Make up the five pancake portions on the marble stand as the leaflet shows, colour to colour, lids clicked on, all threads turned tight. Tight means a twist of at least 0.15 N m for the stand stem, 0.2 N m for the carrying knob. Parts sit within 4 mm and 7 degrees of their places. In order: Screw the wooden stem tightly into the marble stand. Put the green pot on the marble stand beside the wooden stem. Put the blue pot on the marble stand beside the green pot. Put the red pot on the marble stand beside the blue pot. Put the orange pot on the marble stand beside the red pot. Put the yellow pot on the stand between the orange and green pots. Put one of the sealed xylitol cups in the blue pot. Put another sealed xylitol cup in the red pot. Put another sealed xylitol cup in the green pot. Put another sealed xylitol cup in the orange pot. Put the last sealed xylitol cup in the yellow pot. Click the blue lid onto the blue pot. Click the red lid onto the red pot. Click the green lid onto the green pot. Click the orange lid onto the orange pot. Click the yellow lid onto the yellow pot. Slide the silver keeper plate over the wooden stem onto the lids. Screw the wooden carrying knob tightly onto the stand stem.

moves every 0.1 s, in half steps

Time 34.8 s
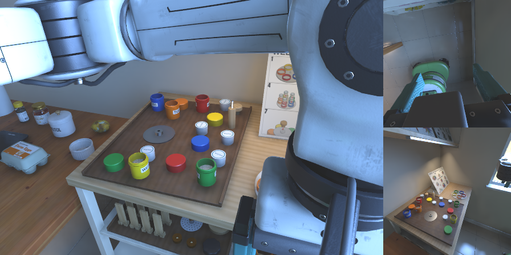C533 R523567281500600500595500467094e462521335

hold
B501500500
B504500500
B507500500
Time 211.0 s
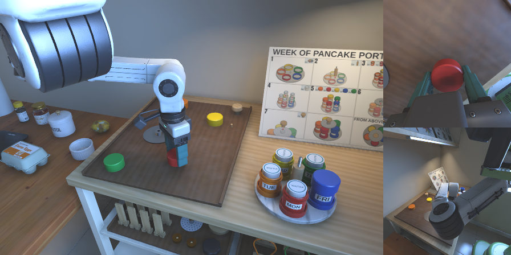C533 R485624402500600500550500413056e404552411

R548426471e552486541
R565432462e577496551
R575446457e599506553
R584466450e617516547
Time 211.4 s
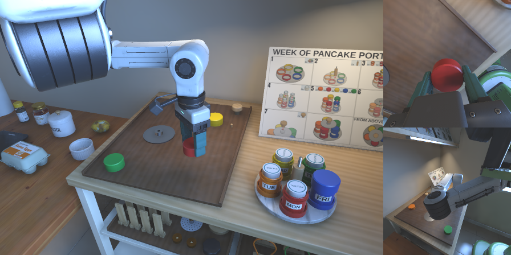C533 R500609393500600500550500413056e419550421

R589484446e627524537
R589496446e629526526
R589500446e628524516
R590500447
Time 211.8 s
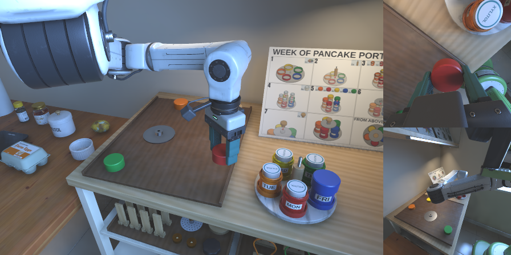C533 R516608383499600500550500413056e447555427

R590498447501500498500
R589500446
R589500446
R589500446e612502477
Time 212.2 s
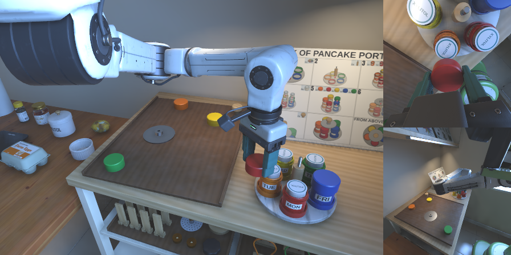C533 R538608371500600500550500413056e473559425

R588498448e607496473
R579500454e590498470
R565502462e571502471
R544504473e546502478
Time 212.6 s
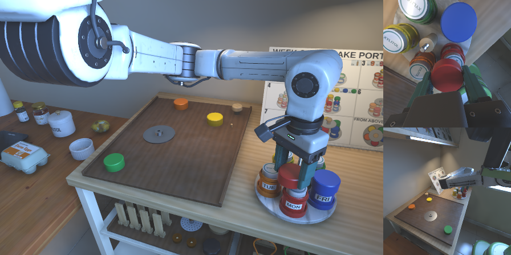C533 R553608361500600500550500413056e493559419

R525504485e526500488
R511502493
hold
hold
hold
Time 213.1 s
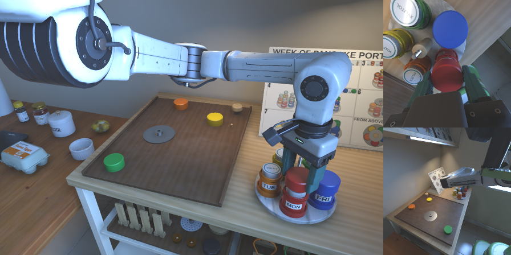C533 R556609360500600500550500413056e496559417

R499510502
R499520502
R498524499
R499522497
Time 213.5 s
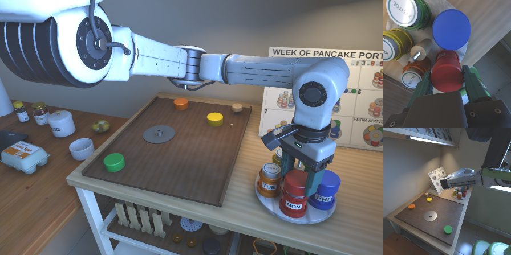C533 R555612360500600500550500413057e495561416

R500518500
R501514503
R500506500
hold
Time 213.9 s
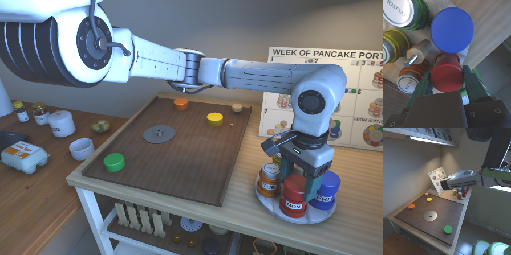C533 R555615360500600500550500413058e495562416

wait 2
R500500500500500500490
hold
R500502500
R500506500
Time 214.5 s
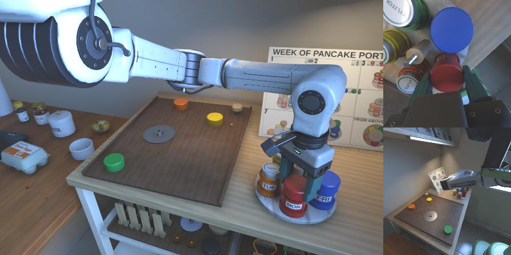C533 R555616360500600500550500413058e495562416

R500510500
R500512500
R500516500
R500518500
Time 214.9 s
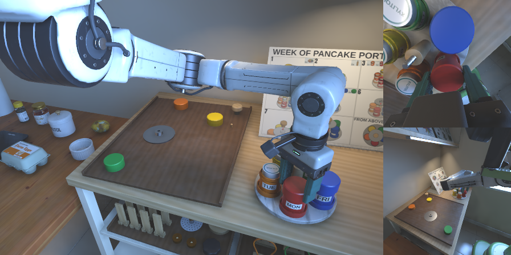C533 R555617360500600500550500413058e494563416

R500520500
hold
R500516500
R500508500
R500500500
R500492500
R500488500
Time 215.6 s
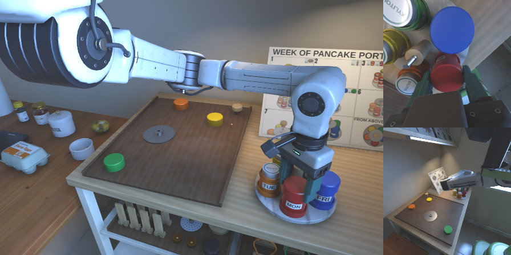C533 R555616360500600500550500413058e494563416

hold
hold
hold
R500504500
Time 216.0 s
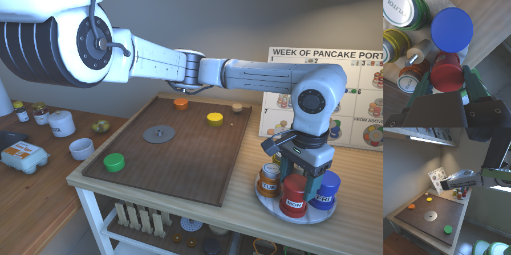C533 R555615360500600500550500413058e495563416

R500506500
R500508500
R498506499
hold
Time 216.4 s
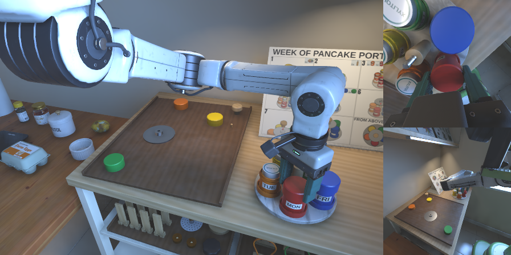C533 R555616360500600500550500413058e494563416

R500502500
hold
hold
R500502500500500500510
R500502500500500500508
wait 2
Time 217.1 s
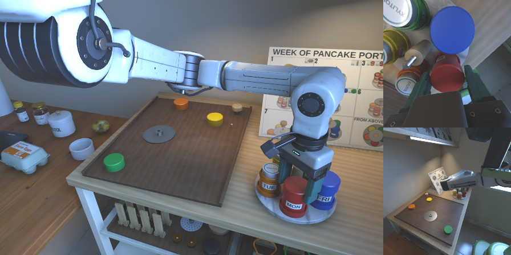C533 R555617360500600500550500413068e494563416

hold
hold
R500494500
R500486500e505486503
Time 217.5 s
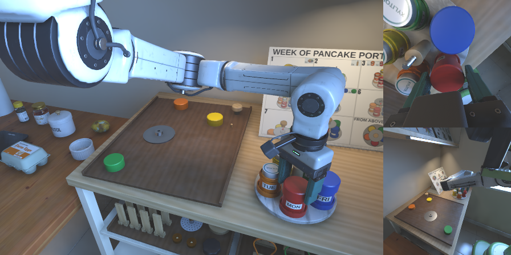C533 R555617360500600500550500413066e494563416

R498472499
R496458500
R485460505500498500500
R469476512500496500500
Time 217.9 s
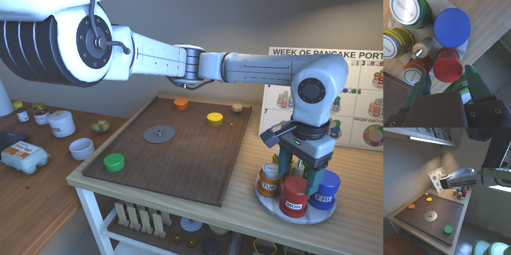C533 R554609361500600500550500414066e494560417

R447490522500492500500
R424498529500488500500e428486534
R409500534500486500500e414468542
R401500536499486502500e399478535
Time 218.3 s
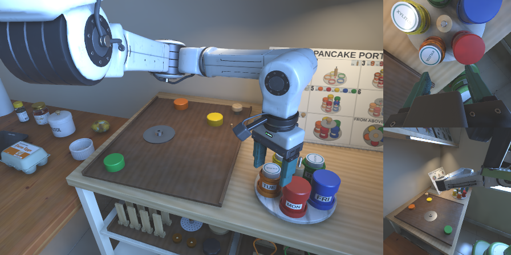C533 R539608366501600500557500418066e480557424

R398500537499486502500e388494523
R399498540502486501500e379496516
R398498541502486501500e372492507
R399500540499486502500e366488498
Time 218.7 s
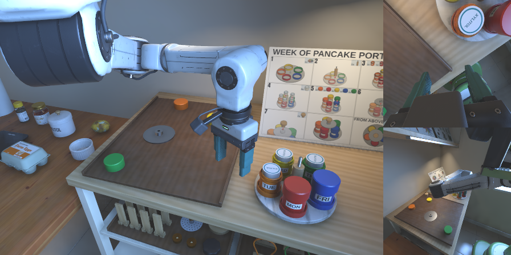C533 R518608375501600501565500424066e454555427

R399500540499484502500e360484488
R399500540499484502500e358476475
R397500539499486502500
R399500540500486500500
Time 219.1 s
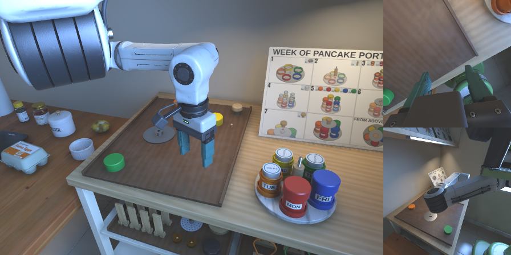C533 R496608383500600500573500432066e423551422

R400498538502486501500
R400498538502486501500
R399500540499486502500e372448411
R397502539499484502500e380452397
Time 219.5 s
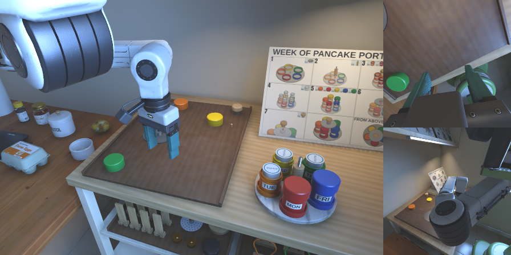C533 R475608391500600500580500440066e394542406

R400510538500484500500e397470384
R403524537500486500500e415480386
R405538538500488500500
R408548536502488501500
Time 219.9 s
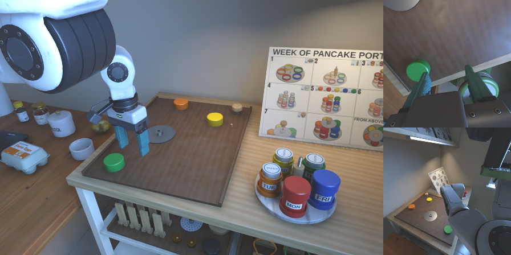C533 R454613399501600500586499448066e375536382

R416546531502488501500
R427540528500488500500
R447526522500492500500
R469512512
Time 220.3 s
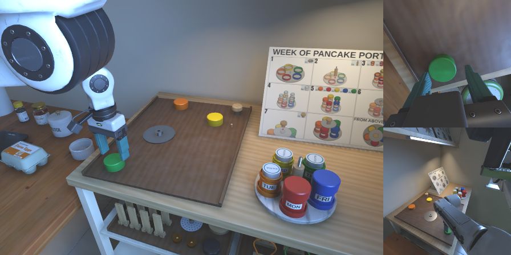C533 R440621405501600500589499455066e369536369

R488502504502498501500
hold
hold
hold
hold
